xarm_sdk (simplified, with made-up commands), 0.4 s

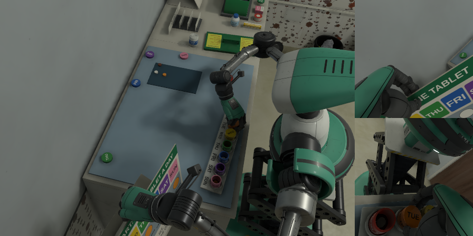R 287 -116 57, -1 0 -100, -79 62 0, 36, tips 15 22 124, 24 73 125, 6 73 125, -10 43 56, -22 41 51. L 494 461 364, 14 -3 -99, -97 20 -14, 0, tips 15 -39 124, 24 -53 125, 6 -53 125, -10 -43 56, -22 -42 51. Base. Camera 335 755 1172, 13 -59 -79, -97 -25 2
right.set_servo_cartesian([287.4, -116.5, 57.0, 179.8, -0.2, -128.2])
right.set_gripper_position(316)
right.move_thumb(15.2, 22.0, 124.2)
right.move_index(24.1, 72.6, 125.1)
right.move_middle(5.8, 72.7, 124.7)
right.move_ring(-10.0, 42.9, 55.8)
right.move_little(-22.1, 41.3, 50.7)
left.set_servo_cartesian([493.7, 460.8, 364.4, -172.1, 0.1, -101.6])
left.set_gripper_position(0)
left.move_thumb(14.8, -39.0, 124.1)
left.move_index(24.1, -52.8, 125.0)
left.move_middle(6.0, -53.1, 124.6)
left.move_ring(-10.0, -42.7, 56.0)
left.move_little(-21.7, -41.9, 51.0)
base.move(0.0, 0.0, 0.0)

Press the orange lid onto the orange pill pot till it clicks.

right.set_servo_cartesian([287.8, -116.8, 62.0, 179.9, -0.3, -128.3])
right.set_gripper_position(206)
right.move_thumb(15.2, 21.0, 124.2)
right.move_index(24.2, 73.8, 125.1)
right.move_middle(5.8, 73.1, 124.2)
right.move_ring(-10.2, 43.1, 55.6)
right.move_little(-21.7, 41.3, 50.6)
left.set_servo_cartesian([494.1, 460.3, 365.9, -172.0, 0.1, -101.6])
left.move_thumb(16.2, -49.6, 120.9)
left.move_index(22.3, -47.1, 122.3)
left.move_middle(5.6, -47.2, 121.3)
left.move_ring(-10.4, -42.2, 55.8)
left.move_little(-21.2, -41.9, 50.9)
